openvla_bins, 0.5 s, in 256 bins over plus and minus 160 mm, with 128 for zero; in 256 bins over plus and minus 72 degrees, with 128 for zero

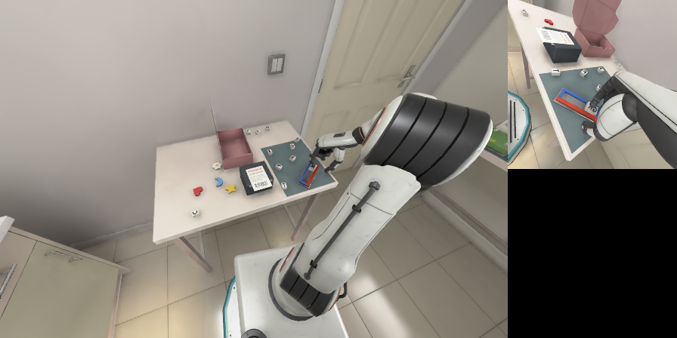R 303 -12 770, -5 71 70, -82 -43 37, 24, tips 21 35 177, 21 98 178, 9 62 105, -14 57 93, -30 55 84. Base. Camera 633, 0 -65 -76

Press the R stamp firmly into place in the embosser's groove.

129 136 135 126 127 129 46 128 128 128 128 128 128 128 128 128 128 128 128 128 128 128 128 128 128
